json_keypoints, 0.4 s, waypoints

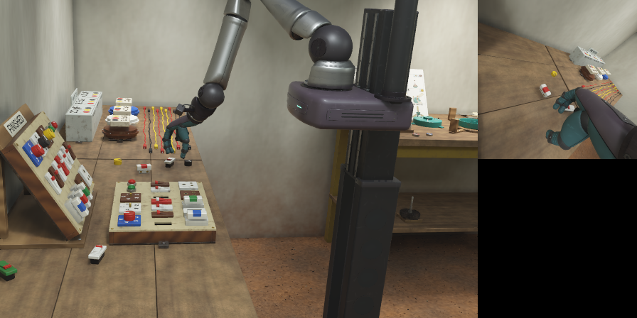R 442 -271 91, 3 -4 -100, 66 -75 5, 43, tips 15 18 125, 24 76 125, 6 75 125, -10 40 66, -21 39 60. Base. Camera 550 1355 559, -18 -94 -28, -98 17 6
{"arm": {"points": [437.6, -265.7, 211.1, 420.8, -247.2, 89.6, 462.2, -294.1, 92.9], "thumb": [15.2, 18.1, 124.5], "index": [23.5, 76.0, 125.4], "middle": [6.5, 75.4, 125.3], "ring": [-9.9, 40.3, 66.4], "little": [-21.3, 39.0, 59.6]}, "base": [0.0, 0.0, 0.000]}

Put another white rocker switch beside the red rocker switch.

{"arm": {"points": [453.0, -392.0, 192.2, 425.5, -378.4, 72.0, 482.1, -406.2, 72.4], "thumb": [14.8, 17.3, 124.8], "index": [23.2, 75.9, 125.3], "middle": [6.4, 76.0, 125.4], "ring": [-9.9, 40.3, 66.6], "little": [-20.8, 39.1, 58.9]}, "base": [0.1, 0.1, 0.000]}
